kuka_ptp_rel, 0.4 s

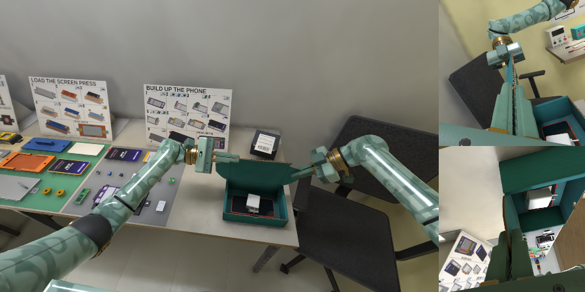R joints 44 40 -42 75 123 -90 -49, 504 -204 145, 0 71 -71, -100 0 0, 3. L joints 31 16 -29 78 136 -79 84, 476 7 230, 0 -100 0, -83 0 -56, 2. Torso joints 411. Base. Camera 122 11 649, 69 9 -72, 13 -99 0

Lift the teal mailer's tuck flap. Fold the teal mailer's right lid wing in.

R: GRIP(5.1)
L: PTP_REL {A1 -4.43, A2 -3.29, A3 5.67, A4 0.78, A5 -3.76, A6 -4.54, A7 -27.45}
L: GRIP(3.3)
